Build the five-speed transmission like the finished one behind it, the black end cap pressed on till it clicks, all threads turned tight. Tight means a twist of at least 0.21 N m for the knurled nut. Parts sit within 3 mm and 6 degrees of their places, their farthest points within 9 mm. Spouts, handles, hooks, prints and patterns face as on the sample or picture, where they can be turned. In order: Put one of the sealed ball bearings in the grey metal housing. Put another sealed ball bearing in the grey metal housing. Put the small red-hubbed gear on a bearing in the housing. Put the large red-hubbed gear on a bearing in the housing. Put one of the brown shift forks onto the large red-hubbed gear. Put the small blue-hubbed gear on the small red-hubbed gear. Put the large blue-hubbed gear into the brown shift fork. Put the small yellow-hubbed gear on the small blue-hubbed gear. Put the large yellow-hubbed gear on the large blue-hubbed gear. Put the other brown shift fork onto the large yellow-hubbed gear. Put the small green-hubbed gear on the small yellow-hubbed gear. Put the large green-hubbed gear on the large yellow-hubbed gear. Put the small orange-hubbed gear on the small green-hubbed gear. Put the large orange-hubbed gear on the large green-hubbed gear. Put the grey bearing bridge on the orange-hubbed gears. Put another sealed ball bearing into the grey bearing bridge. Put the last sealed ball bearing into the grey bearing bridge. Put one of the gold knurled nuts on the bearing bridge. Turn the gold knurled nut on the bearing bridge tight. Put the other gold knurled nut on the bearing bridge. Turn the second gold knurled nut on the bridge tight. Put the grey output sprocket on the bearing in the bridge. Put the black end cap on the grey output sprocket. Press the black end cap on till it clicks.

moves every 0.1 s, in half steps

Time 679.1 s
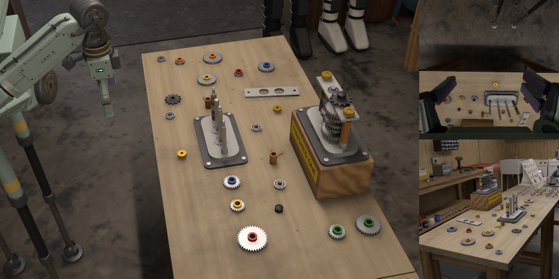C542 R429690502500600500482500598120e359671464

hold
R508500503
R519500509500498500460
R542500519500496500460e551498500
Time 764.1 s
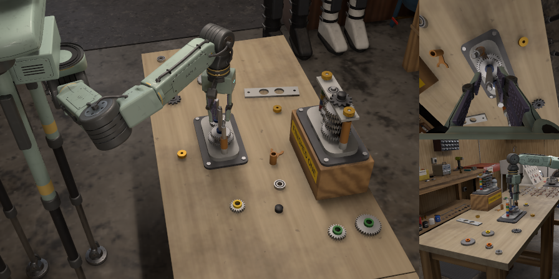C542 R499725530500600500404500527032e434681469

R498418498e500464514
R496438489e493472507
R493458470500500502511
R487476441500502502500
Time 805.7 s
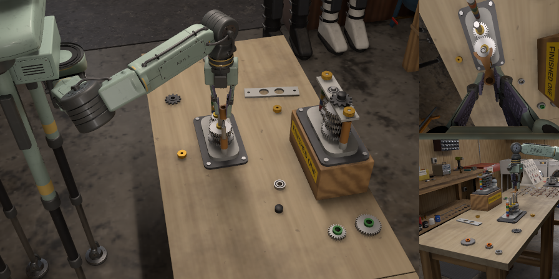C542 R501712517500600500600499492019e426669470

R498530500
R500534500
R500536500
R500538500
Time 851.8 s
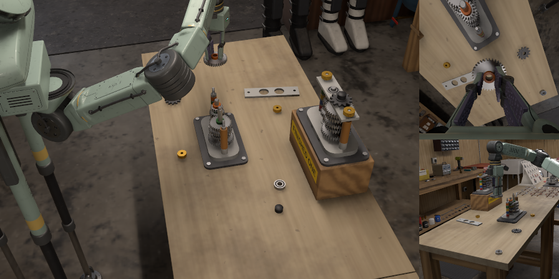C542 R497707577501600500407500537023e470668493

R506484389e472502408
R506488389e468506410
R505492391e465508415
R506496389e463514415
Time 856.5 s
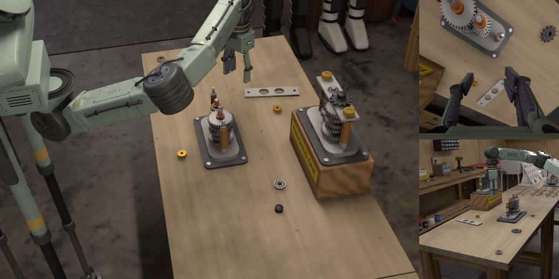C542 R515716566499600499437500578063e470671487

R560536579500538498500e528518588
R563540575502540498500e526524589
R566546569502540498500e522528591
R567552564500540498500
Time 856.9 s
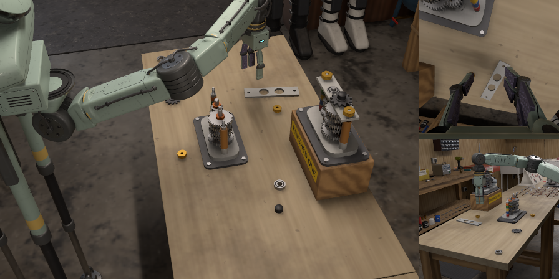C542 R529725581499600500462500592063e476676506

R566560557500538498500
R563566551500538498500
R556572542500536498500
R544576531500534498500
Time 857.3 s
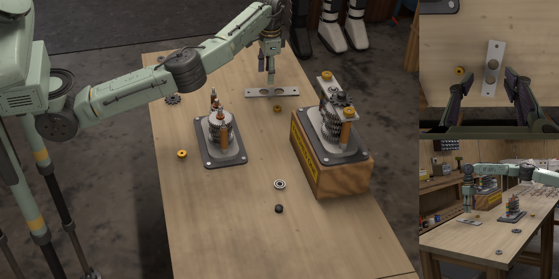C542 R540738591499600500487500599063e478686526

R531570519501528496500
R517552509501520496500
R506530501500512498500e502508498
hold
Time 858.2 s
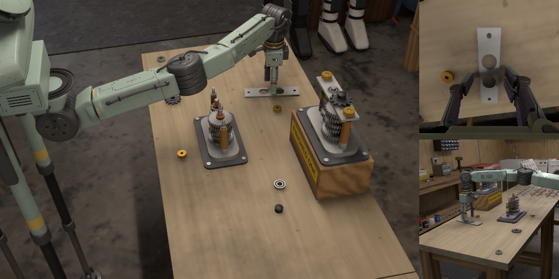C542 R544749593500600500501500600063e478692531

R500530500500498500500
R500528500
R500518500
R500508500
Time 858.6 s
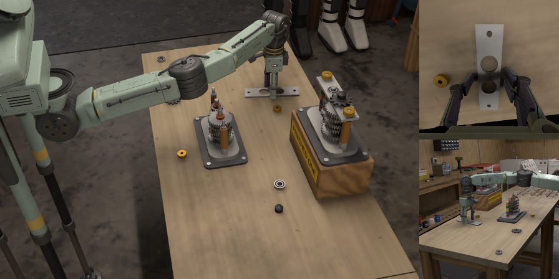C542 R544754593500600500500500600063e479695530

hold
hold
R500500500500500500472
hold
hold
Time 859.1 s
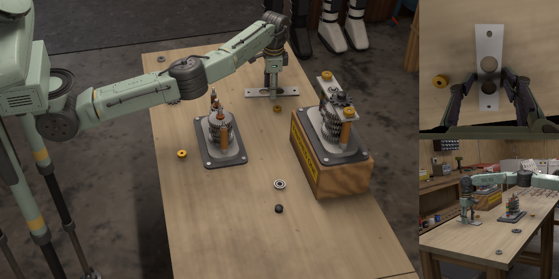C542 R544754593500600500500500600059e479695530

hold
hold
hold
hold
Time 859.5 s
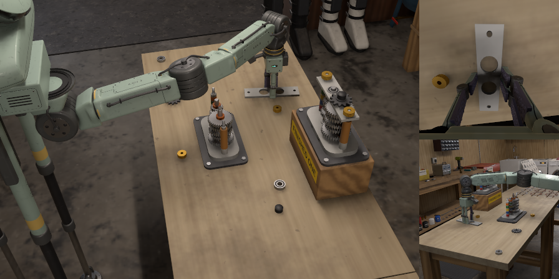C542 R544754593500600500500500600046e479695530

hold
R500494500
R500482498500498500500
R498464498500490500500
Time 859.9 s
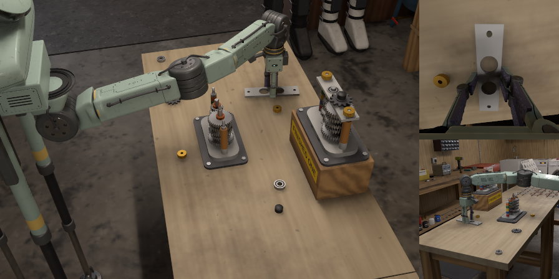C542 R544753593500600500499500600046e479695530

R497448495500478500500
R491436490500468500500
R486432484500464500500e495458479
R481430477500462500500
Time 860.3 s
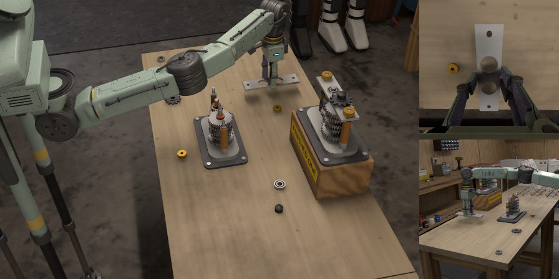C542 R542741591500600500479500598046e478688527

R477432470500462500500
R473436465500460502500
R472438461500460502500
R468444460498462502500
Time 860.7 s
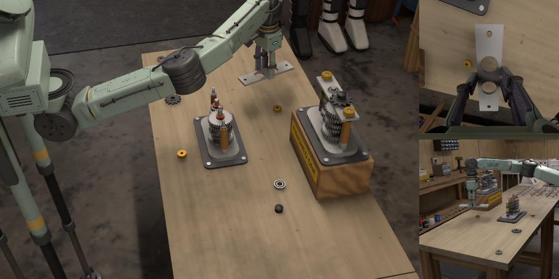C542 R537727584500600500451500587046e477681517

R464448458500462500500e489464442
R463452453500462500500
R462454449500460502500
R458460449500460502500
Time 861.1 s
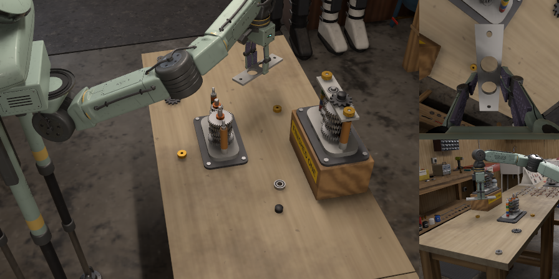C542 R529717574501600500429500570046e475674504

R458464447500462502500
R458468445498462502500e478480436
R456470444498460502500
R454476444500462500500
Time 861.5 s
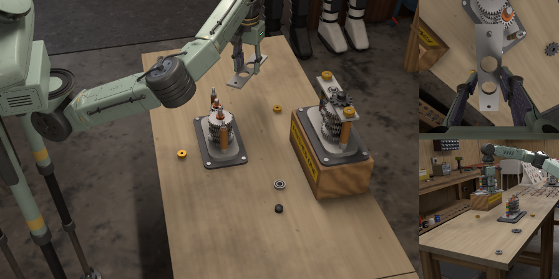C542 R520710563501600500412501547046e471670490

R453482442500462502500
R453486440500462502500
R453492440500460502500e472502435
R453498440500460502500
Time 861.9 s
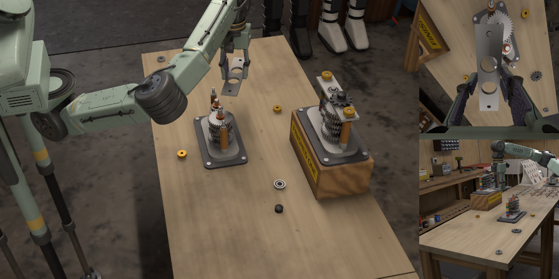C542 R510707551501600500402501520046e465671476

R453504440500460502500
R456514444500464502500
R461524451500466502500
R472526463500472502500e482524459
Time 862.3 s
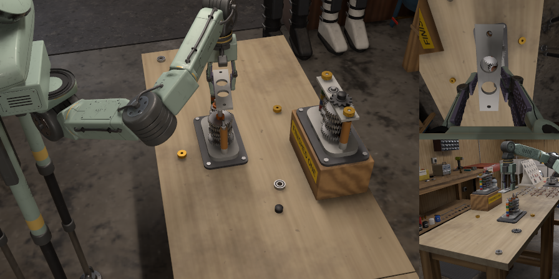C542 R501710539501600500400501493046e460676463

R483522479500482500500e488514476
R493514493500490500500
R498508498
hold
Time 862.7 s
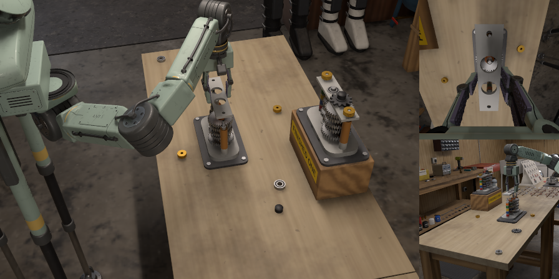C542 R498713536500600500401500483046e458678459

hold
hold
R498506502
R498512502
R498518500
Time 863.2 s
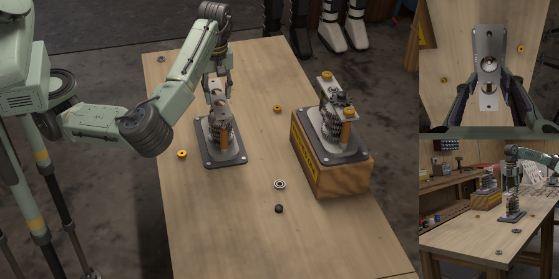C542 R498714536500600500401500483046e458679459

R500520500
R500522500
R500522500
R500522500
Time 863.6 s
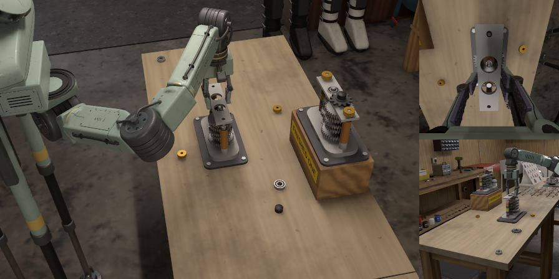C542 R498719536500600500401500483046e459682458

R500520500
R500518500
R500514500e498500498
R500508500
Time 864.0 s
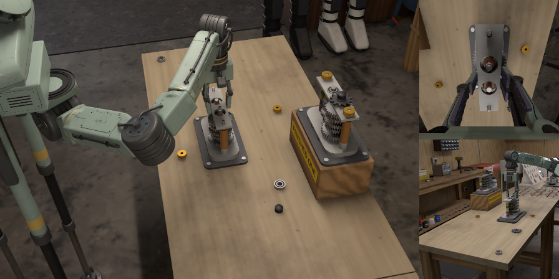C542 R498723536500600500401500483046e459683457

hold
hold
R500500500500500500510
R500500500500500500508
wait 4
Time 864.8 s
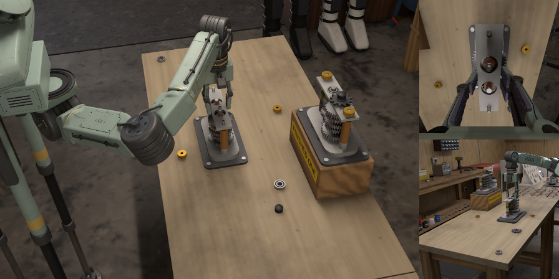C542 R498723536500600500401500483046e459683457

hold
hold
R500494500
R500480500
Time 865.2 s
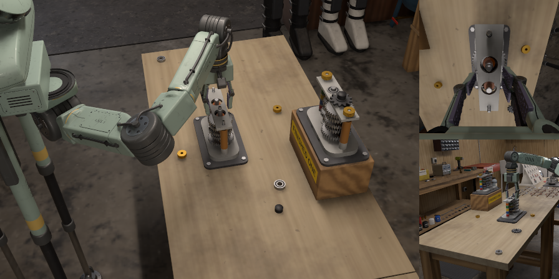C542 R498723536500600500401500483054e459683457

R500464498
R500450498
R510452485498502500500
R528464464500506500500e488480496
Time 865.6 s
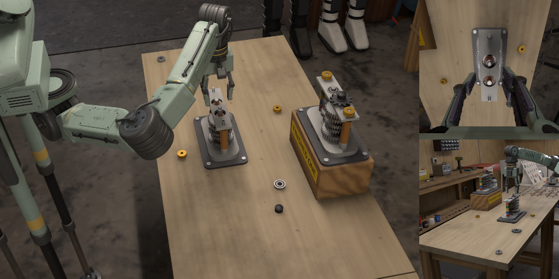C542 R499714535500600500401500484054e458679458

R548484441500512500492
R563500423500516500500
R568512418500520500500e489514480
R568520416500522500500e489512482
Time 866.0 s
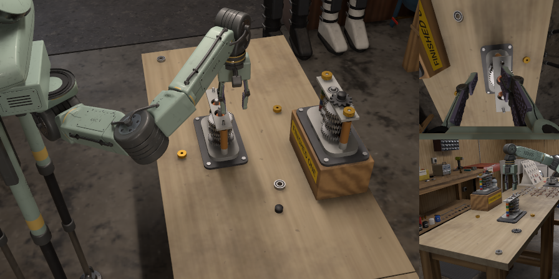C542 R511713521500600501400500495046e456680455

R568530416498524500500e486500486
R568540416498526500500e487492490
R565546421498526498500e493502491
R563552425500524498500e501520492
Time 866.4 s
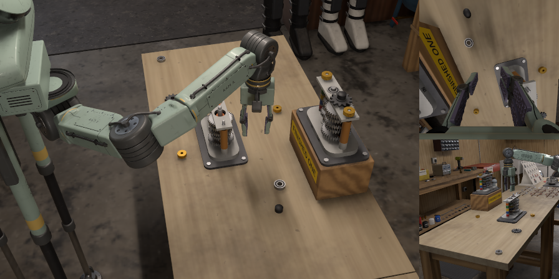C542 R525720503499600500401499513046e454681452

R558564428500524498500e507532493
R553574434498524498500e511536496
R545582445498520498500e511540496
R535584459498516498500e509542495
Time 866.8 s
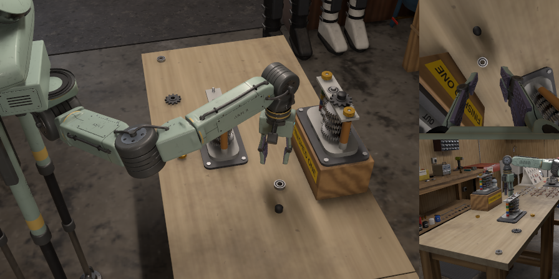C542 R536735489499600500404499529046e455688451

R522574475500512498500e507536495
R512554490500508498500
R505530497
hold
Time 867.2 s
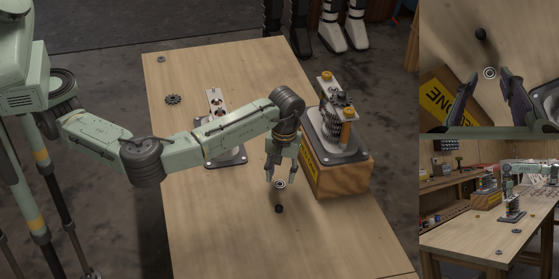C542 R539747486500600500406500535046e456694450

hold
hold
hold
R499506504
R499514506
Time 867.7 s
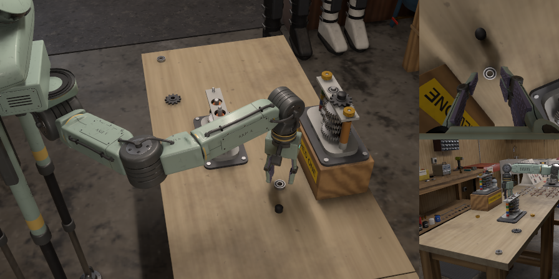C542 R539747486500600500406500535046e456694450

R499524506
R499530504
R500528502
R500520500
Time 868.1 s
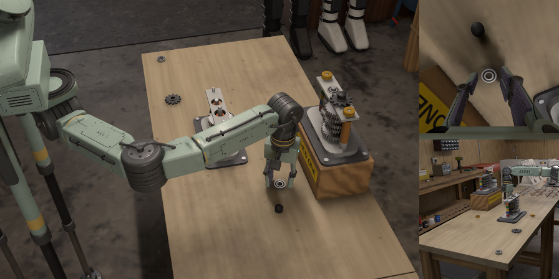C542 R539753487500600500406500535046e456697450

R500510500
hold
hold
R500500500500500500474
hold
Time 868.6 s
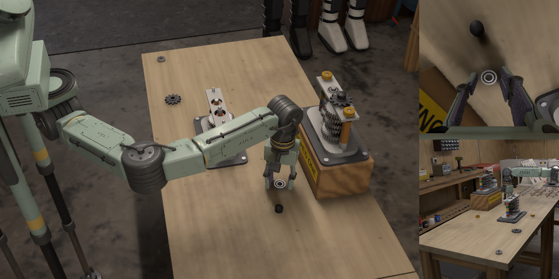C542 R539754487500600500406500535045e456698450

hold
hold
hold
hold
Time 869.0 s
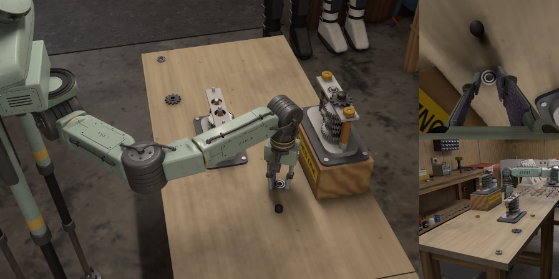C542 R539754487500600500406500535031e456698450

hold
hold
R500494500
R500482500
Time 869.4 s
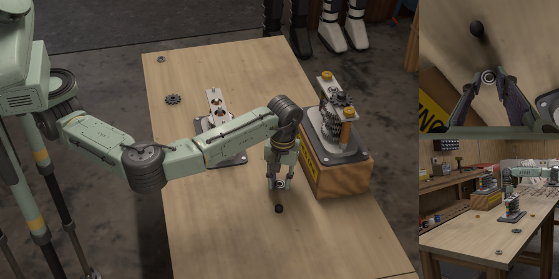C542 R539754487500600500406500535030e456698450

R497460504e499474504
R492434509e497460506
R485416520e497454508
R476408533e496452510
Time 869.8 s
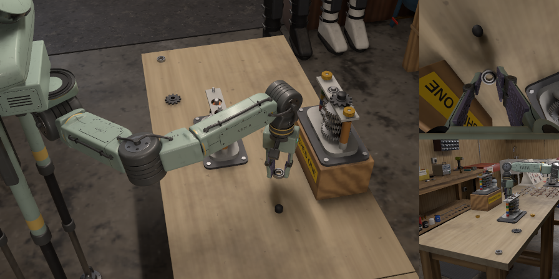C542 R537742489501600500406501535030e456691450

R466410547500500502500e496452512
R458418556e494456511
R453424563e494458511
R448432569e494462511
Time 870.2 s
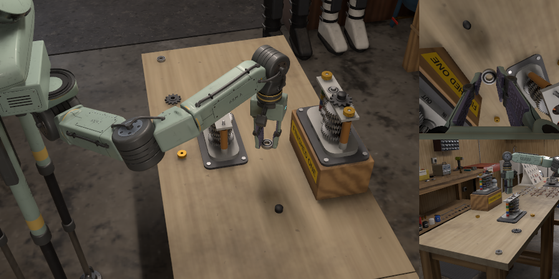C542 R529724500500600500406500535030e454681453

R446444572e496466513
R442450580e499468516
R440460581e501472516
R436468585e503474519
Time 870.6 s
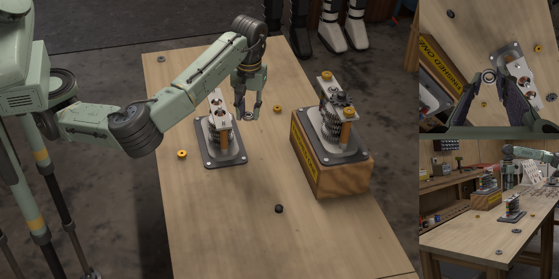C542 R517713517500600500406500535030e454674456

R436482585e505478521
R435494587e510482524
R440506583e512488524
R445520574e515494523
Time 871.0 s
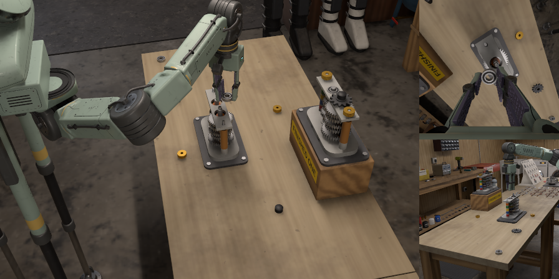C542 R503711534500600499406500535030e455670461

R458528556
R476526533
R490520515
hold
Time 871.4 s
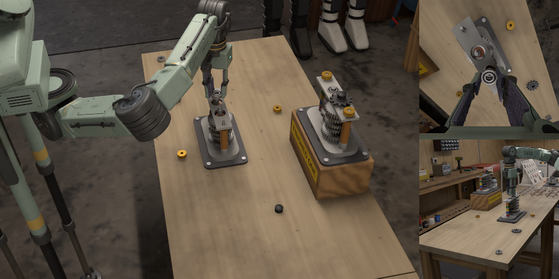C542 R497716543500600500406500535030e458670463

hold
hold
R502510498
R502518498
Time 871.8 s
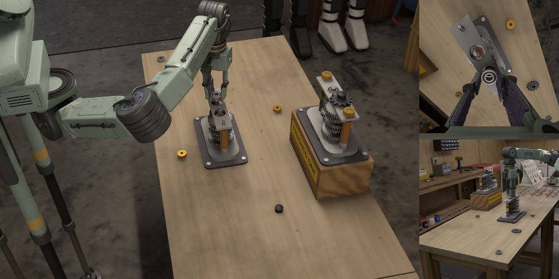C542 R497718542500600500406500535030e458671463

R500522498
R500518500500500500510
R500510500500500500507
hold
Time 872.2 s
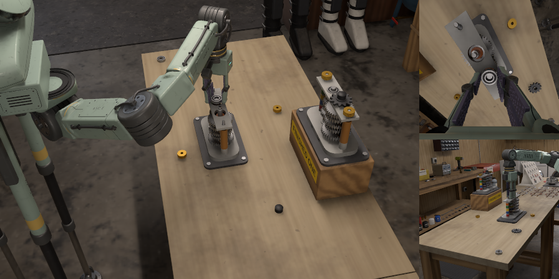C542 R497721542500600500406500535037e458673462

R500502500
R500500500
R500492500
R498484500
R498486500
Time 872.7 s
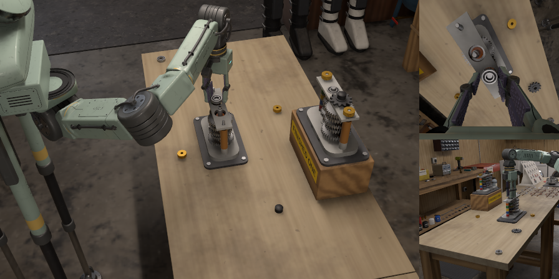C542 R497719542500600500406500535037e458673462

R500492500
hold
R500500500
R500500500500500500481
